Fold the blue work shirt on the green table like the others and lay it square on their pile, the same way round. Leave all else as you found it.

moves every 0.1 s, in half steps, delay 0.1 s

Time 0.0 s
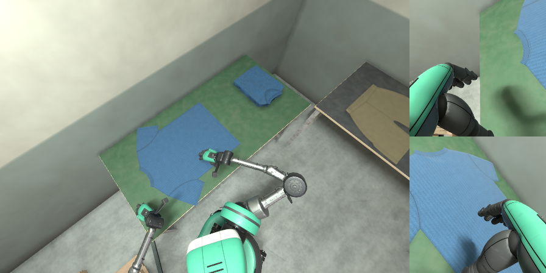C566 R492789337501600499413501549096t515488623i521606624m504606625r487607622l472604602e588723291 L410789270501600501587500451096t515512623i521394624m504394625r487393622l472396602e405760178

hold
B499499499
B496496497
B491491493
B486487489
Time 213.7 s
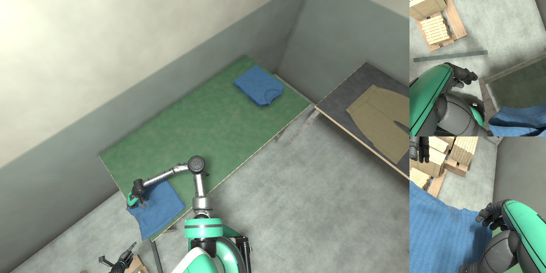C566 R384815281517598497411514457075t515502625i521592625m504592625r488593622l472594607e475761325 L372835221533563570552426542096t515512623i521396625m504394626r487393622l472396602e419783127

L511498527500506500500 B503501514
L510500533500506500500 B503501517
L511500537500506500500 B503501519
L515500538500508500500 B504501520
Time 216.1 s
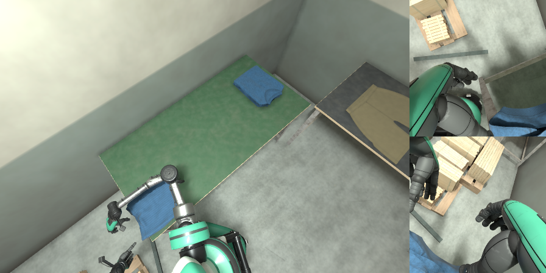C566 R360815252521598502423518439075t515502625i521592625m504592625r488593622l472594607e437762312 L372835220533563570552426542096t515511623i521396625m504395625r488395622l472397603e425782132

R450512525510500482500 L501498506498502498500t500496501r500503500l500501501
R448514527512500480500 L499500506498504498500t500490502i500504501m500503500r500505500l500503502
R450516525514500480500 L501500506t500498500i500503500m500504500r500503500l500501501
R459520521516500479500 L503500507t500499500i500504500m500505500r500504500l500502501
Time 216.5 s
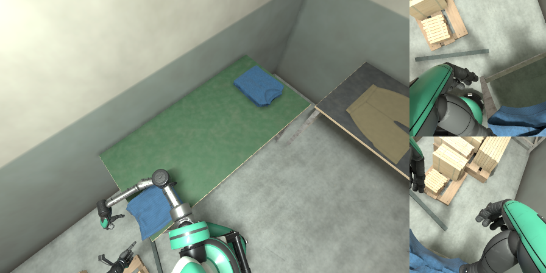C566 R350818258535593510427534441075t515502625i521592625m504592625r488593622l472594607e423763304 L372835222535564569552426542089t515503625i521400626m504397625r488399622l472399604e424781134

R470522517518500479500 L501498504t500501499m500505500l500503501
R477524514518500481500 L501498504500502500500t500497500m500501500r500504500l500504502
R479528514518500481500 L501498504t500488501i500505501m500502500
R479532512518500481500 L501500506498502500500t500498500i500504500m500505500r500503500l500499499
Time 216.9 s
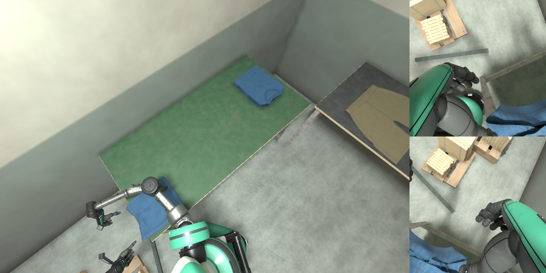C566 R344823262549585521433552446075t515502625i521592625m504592625r488593622l472594607e412765294 L372835223536564568552426542084t515502625i521403626m504401625r488403622l472402606e424781135

R484536509518498481500 L501500506t500501499l500502501
R486538508516498481500 L503500505t500500499i500499500m500501500r499503500l500503501
R491536506514500482500 L502498502t501488500i500504500m500502500
R493530503513500486500 L502498502t500499500i500499500m500501500r500502500l500499500
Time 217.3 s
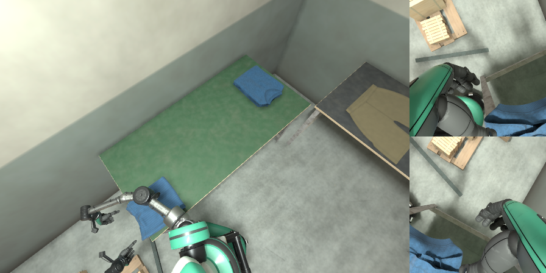C566 R341830265561573531443568453075t515502625i521592625m504592625r488593622l472594607e403768282 L372835224537564567552426542076t515498625i521406626m504405625r487406622l472405607e424781137

R496522499510500492500 Lt500495500i500503500m500504500l500500501
R500516500507500495500 L502500502t500506500i500500499m500502500l501502501
R502508500505500497500 Lm500501500l501502501
R500502500
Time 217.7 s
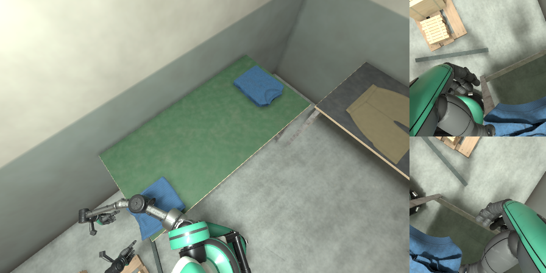C566 R341835265566567535447574458075t515502625i521592625m504592625r488593622l472594607e400770276 L372835224537564567552426542071t515495625i521409626m504409625r488408622l473407608e424781137

Li500499500
hold
Rt500499500i500501500m500501500r500501500l500501500 Lt500502499i500498500m500498500r500498500l500499499
R500502500500500498500 L504502499503500496500
R502504502503498496500t500497500i500503500m500503500r500503500l500502499 L507504497503500494500t500504500i500497500m500496500r500497500l499497499
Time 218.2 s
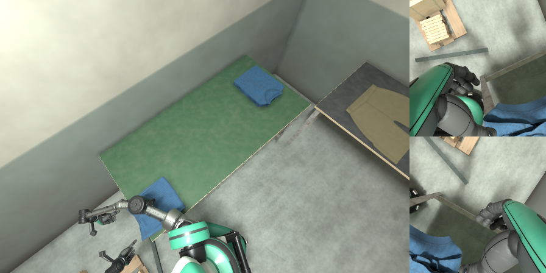C566 R340835265566566535448574458076t515501625i521593625m504592625r488593622l473594607e400770275 L373835224537564568552426542076t515499624i521407625m504408625r488407622l473407608e424781137

R502508502507498493500t500497500m500503500r500503500l500503499 L509508496505500493500t500504500i500496500m500496500r500497500l499495498
R501512504510498492500i500502500 L513510496508500491500t500501500i500499500m500499500r500499500l499496498
R505516507510498490500t500496500i500504500m500504500r500504500l499505498 L518514500510498490500t500505500i500495500m500495500r500495500l500494497
R508516510512498488500t500497500i500503500m500503500r500503500l500503499 L522516502512498488500t500503500i500497500m500497500r500497500l500496498e505512487
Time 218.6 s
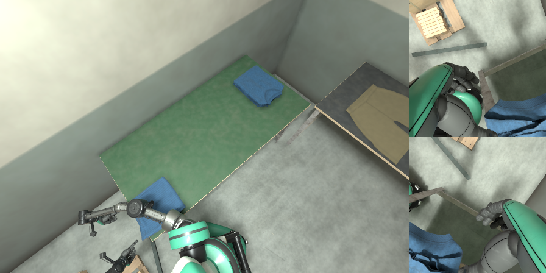C566 R341837267570559540454580462084t515497624i521597625m504596625r488597622l472597606e398772269 L376837224541557571546420537085t515503624i521403625m504403626r488403622l473405607e425785135

R510516512512498488500t500495500i500504500m500505500r500505500l500504498 L522516502512498488500t500506500i500496501m500494500r500494500l499493497e504512489
R512514512511498488500t500497500m500503500r500503500l500502499 L524514505511500488500t500502500i500498500m500497500r500497500l499496498e505516493
R514516513511498488500i500502500l500502499 L525516509511500488500t500503500i500497500m500497500r500496500l499495498
R514514513511498488500m500501500 L522516510509500487500m500498500
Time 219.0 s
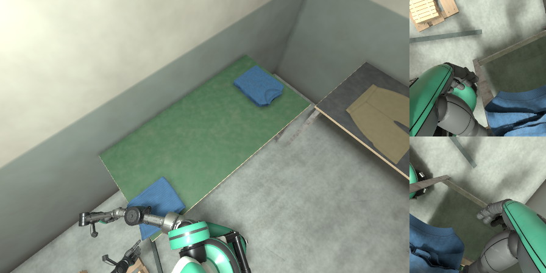C566 R343840269574550545461586468093t515492624i521601625m504600626r488601622l472600604e396775260 L380840225544548576539414531094t515508624i521399625m504398626r488398622l472400605e427788133

R517514516511498488500 L524514513509500487500l500498499
R521512516510500490500 L525514517511500488500e504512503
R525510519508500491500 L527512519508500491500e500502500
R526508523505500493500 L528508522505500493500e502502500
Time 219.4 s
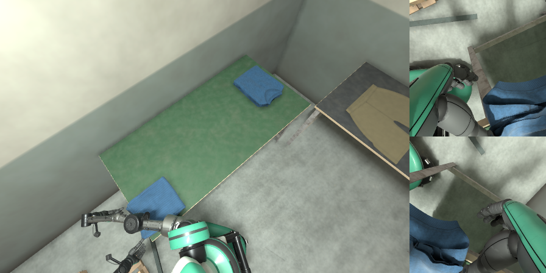C566 R347843273577540549468591475094t515493624i521601625m504601626r488601622l472601604e396778258 L385843228548538579531408525096t515510624i521397625m504397626r487396622l472398603e428791133

R526504523 L528504522
R525500519 L527500519
R523498517500500500500 L523498517
R520498514e511486539 L520498514
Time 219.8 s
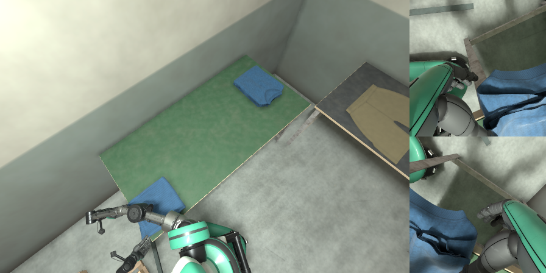C566 R353843277578538550471593476094t515493624i521601625m504601626r488601622l472601604e399776271 L391843233549536580529407523096t515510624i521397625m504397626r487396622l472398603e428792134

R514498511 L514498511
R511496508 L511498508
hold
L502498502
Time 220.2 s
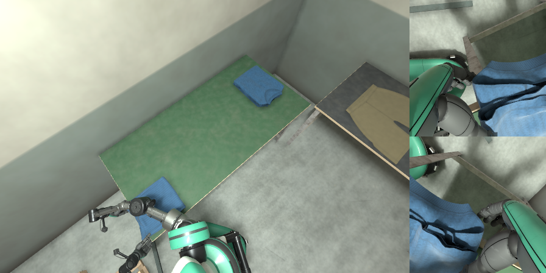C566 R356843280578537550471593476094t515493624i521601625m504601626r488601622l472601604e401774276 L394843235549536579529407524096t515510624i521397625m504397626r487396622l472398603e428792134

hold
R500500500
Ri500499500l500499500 Lt500499500i500501500m500501499r500501500
R500498500t500504501i500497501m500499500 L502498500
R500496500t500501500i500498500m500498500r500499500 L500496500t500497501i500502500m500502500l500502501
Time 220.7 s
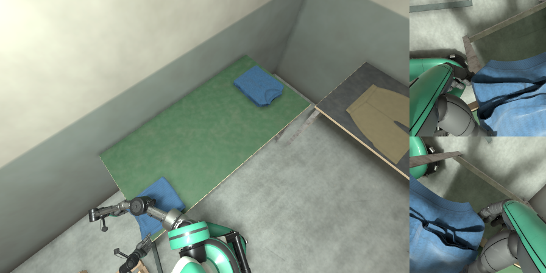C566 R356843280578537550471593476092t515493625i521600625m504601626r488601622l472600604e401774275 L394843235549536579529407524095t515509624i521398625m504398625r488397622l472398603e428792134

R500494498t500503501i500497501m500499500r500498500l500499501 L498494500m500502500r500503499
R500492498500502500500t500511502i500494501m500497500r500495500l500497502 L500492500500500502500t500495500i500503500m500504500r500501500
R502490498498502502500t500503500i500497500m500496500r500497500 L500490502t500497501m500501501r500505500l500503501
R502488498t500499499m500496500r500496500 L498488502498500502500t500490501i500505501m500503500r500507500l500505502
